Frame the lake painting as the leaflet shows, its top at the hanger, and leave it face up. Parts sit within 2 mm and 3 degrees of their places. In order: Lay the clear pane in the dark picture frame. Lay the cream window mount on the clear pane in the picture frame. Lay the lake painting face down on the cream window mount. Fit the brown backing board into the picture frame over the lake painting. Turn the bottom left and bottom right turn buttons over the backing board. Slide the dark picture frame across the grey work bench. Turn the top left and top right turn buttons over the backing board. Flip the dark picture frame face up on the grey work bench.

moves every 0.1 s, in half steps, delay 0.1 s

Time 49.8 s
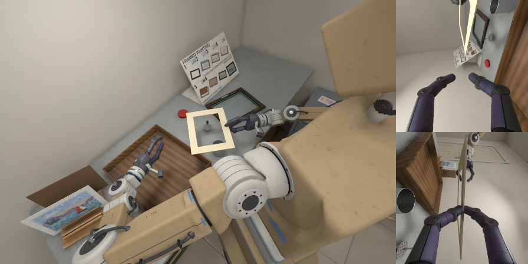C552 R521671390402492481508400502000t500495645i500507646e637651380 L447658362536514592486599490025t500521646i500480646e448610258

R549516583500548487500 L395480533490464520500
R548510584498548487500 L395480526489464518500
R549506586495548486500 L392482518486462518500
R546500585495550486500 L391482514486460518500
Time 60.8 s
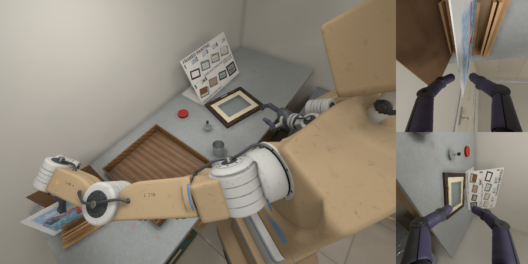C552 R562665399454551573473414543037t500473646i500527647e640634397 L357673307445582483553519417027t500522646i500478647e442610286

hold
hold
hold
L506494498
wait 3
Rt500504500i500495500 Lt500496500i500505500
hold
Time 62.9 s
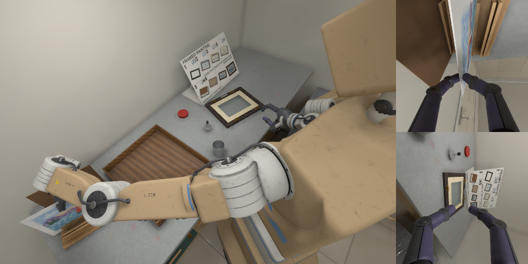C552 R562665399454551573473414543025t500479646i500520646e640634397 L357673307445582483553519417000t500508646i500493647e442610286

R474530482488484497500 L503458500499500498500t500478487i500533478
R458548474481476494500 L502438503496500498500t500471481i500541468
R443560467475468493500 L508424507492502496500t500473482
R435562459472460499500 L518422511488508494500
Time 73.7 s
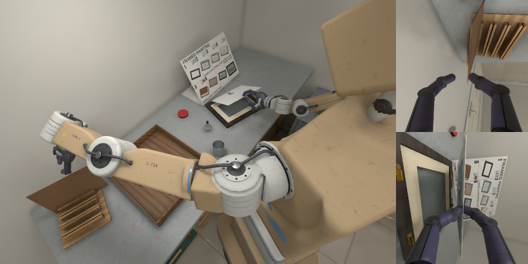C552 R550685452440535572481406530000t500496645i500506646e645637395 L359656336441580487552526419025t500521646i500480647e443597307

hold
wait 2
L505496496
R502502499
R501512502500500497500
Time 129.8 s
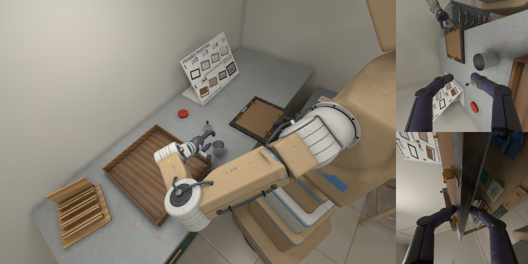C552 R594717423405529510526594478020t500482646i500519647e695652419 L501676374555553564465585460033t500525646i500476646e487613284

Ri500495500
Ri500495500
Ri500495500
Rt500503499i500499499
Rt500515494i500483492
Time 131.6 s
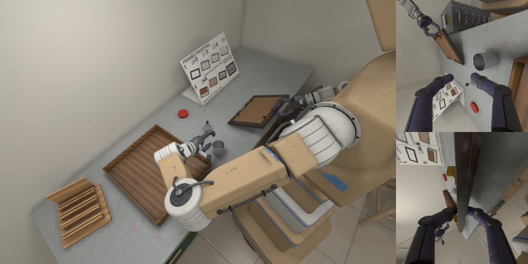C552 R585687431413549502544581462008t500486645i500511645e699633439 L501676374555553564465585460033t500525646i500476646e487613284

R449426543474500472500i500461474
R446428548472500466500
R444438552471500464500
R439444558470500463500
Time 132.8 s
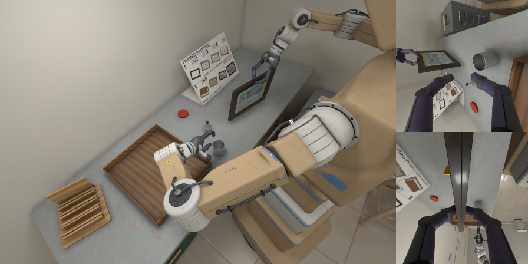C552 R560658451450584477552508415008t500486645i500511644e648600454 L501676374555553564465585460033t500525646i500476646e488612284

R480492490490554497500
R480494490492554499500
R480494490492556499500
R480492490491556502500
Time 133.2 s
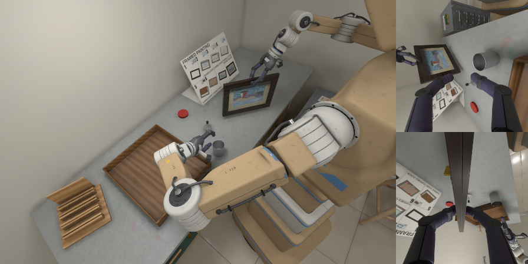C552 R554657449446584495509500400008t500486645i500511645e645603453 L501676374555553564465585460033t500525646i500476646e488612284

R480494490487552502500
R478496491484552505500
R480498493480552507500t500530483
R481498492479552508500
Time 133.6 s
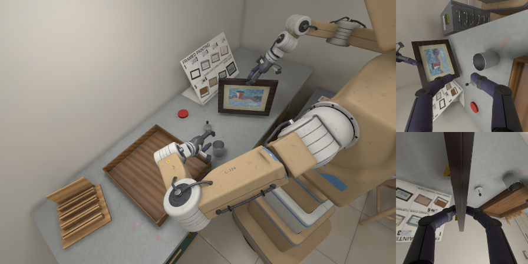C552 R549657448444583506475490404008t500486645i500511645e641605451 L501676374555553564465585460033t500525646i500476646e487612284

R482498493478550511500
R481500492480548513500
R484500492481548514500
R484498492482548516500
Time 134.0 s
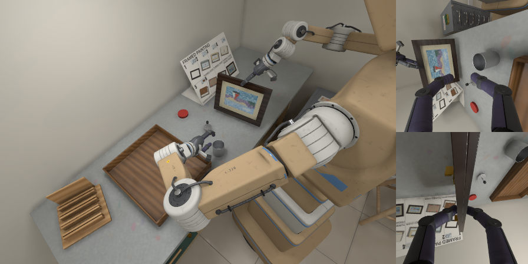C552 R544658447442580514444473422008t500486645i500511645e638609448 L501676374555553564465585460033t500525646i500476646e488612284

R487498492485538514500
R492498493488528511500
R498496497495516506500
R500494497497506502500
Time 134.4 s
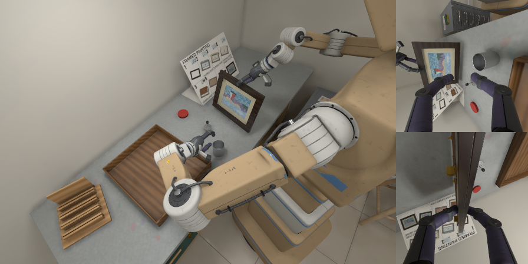C552 R541658446440577522429460442009t500486645i500512646e635614445 L501677374555553564465585460033t500525646i500476646e487612284

R503494498
hold
hold
R504494499500500503500
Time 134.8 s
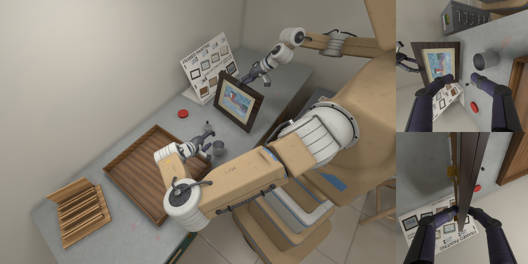C552 R541658446440577522428460443009t500487645i500512646e634614445 L501676374555553564465585460033t500525646i500476646e488612284

R504496499i500459472
R504502499500500503500
R504508499496500505500
R504518499493500508500
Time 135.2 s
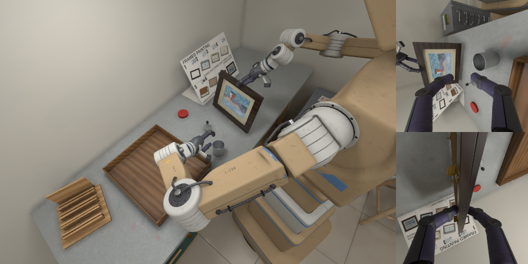C552 R541659446439576521429459443009t500487645i500512646e635615445 L501676374555553564465585460033t500525646i500476646e488612284

R508526501493500510500e529524506
R515530506491500514500
R525532514488500517500
R539530526484500522500
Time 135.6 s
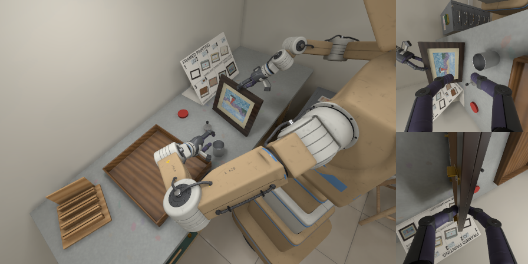C552 R542666447433573517432450447009t500487645i500512646e642620446 L501677374555553564465585460033t500525646i500476646e487612284

R552532536481500524500
R558540541481498524500
R557544540482498523500
R553548538486500521500
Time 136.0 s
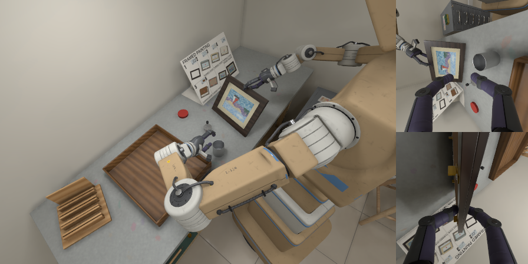C552 R553673455422562508442433454008t500487645i500512646e661629447 L501676374555553564465585460033t500525646i500476646e488612284

R552552536487500520500
R551558535489500516500
R545558531491500512500
R540562527495500506500
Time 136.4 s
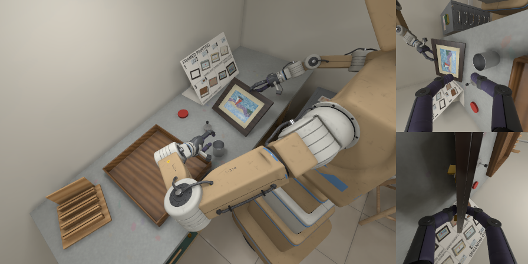C552 R562685462415553502451422461008t500486646i500511645e674635444 L501676374555553564465585460033t500525646i500476646e487612284

R536564525498500504500i500462474
R533568521503500498500
R528570517507502492500t500531481i500464476
R520562513509502488500
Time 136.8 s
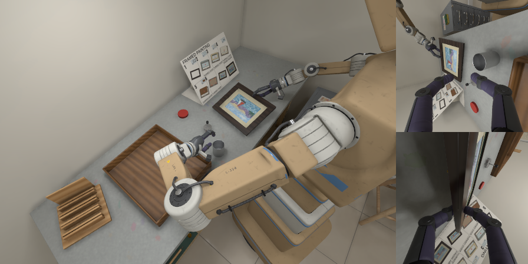C552 R570701468414551502452421462011t500482647i500509644e674640440 L501676374555553564465585460033t500525646i500476646e487612284

R516552511512500486500t500534480i500465478
R512540506512500483500
R510532503512500483500
R506524501511500484500t500536479i500460476
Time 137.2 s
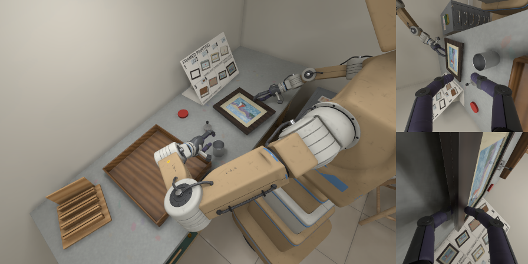C552 R572710470417555504448425459016t500480648i500513643e670641439 L501676374555553564465585460033t500525646i500476646e487613284

R503516500509500486500
R502510499
hold
hold
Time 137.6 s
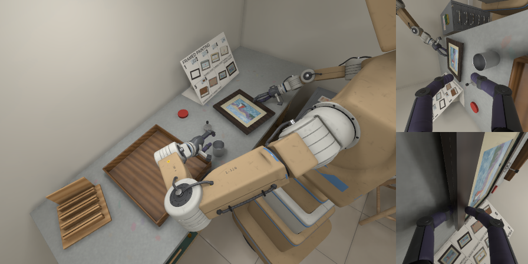C552 R572712470418557505447427458018t500478648i500513643e670642439 L501676374555553564465585460033t500525646i500476646e487613284

hold
R500502497509500488500t500535481i500463479
R502502499t500522490i500480492
R505502504509500486500t500505496i500502501
R512502509509500486500t500498498i500511504
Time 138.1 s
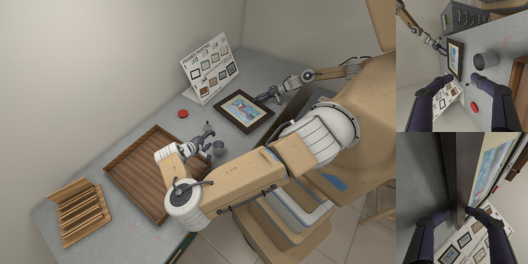C552 R572712470419559506445429456020t500478648i500515644e670641439 L501676374555553564465585460033t500525646i500476646e487613284

R517500512509500486500t500497498i500511503
R517494512i500510502
R524486515505500494500t500496500i500504501
R525474517t500496500i500501500
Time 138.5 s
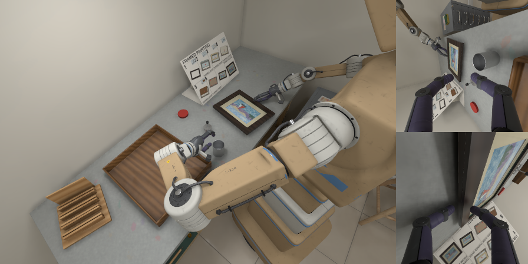C552 R575712473423563509441434454031t500477645i500525647e671640440 L501676374555553564465585460033t500525646i500476646e487613284

R526458515t500499501i500499500e527474520
R527446510
R533430501i500499500
R534418489t500501500
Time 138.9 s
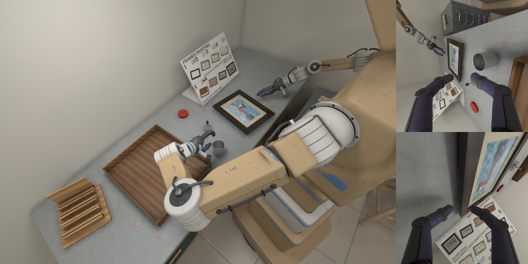C552 R581703476424564510440436453033t500475646i500525647e678635444 L501676374555553564465585460033t500525646i500476646e487612284

R535408484
R534410482500498500500
R528426484
R522448489
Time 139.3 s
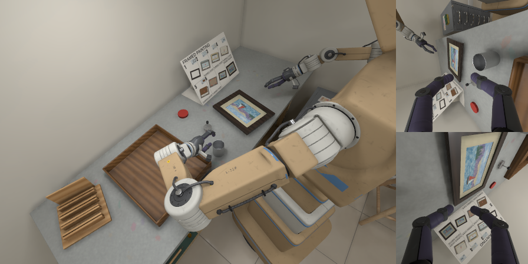C552 R588685473424564510439436452032t500475646i500524647e691627446 L501676374555553564465585460033t500525646i500476646e488612284

R511470494
hold
R502496499
hold
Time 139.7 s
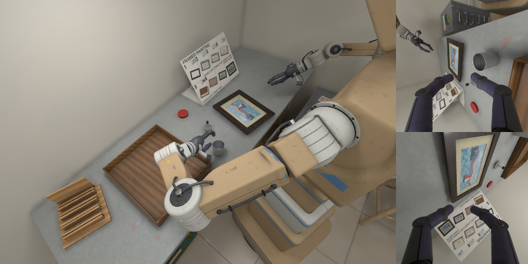C552 R590680472424564510440436452032t500475646i500524647e695624446 L501676375555553564465585460033t500525646i500476646e487613284

hold
hold
hold
hold
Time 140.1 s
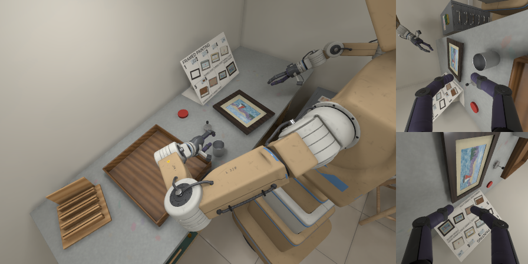C552 R590680472424564509440436452032t500475646i500524647e695624446 L501676374555553564465585460033t500525646i500476646e487612284

hold
hold
hold
hold
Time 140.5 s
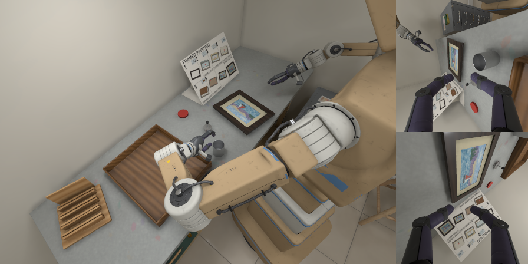C552 R590680472424564509440436452032t500475646i500524647e695624446 L501676374555553564465585460033t500525646i500476646e487612284

done
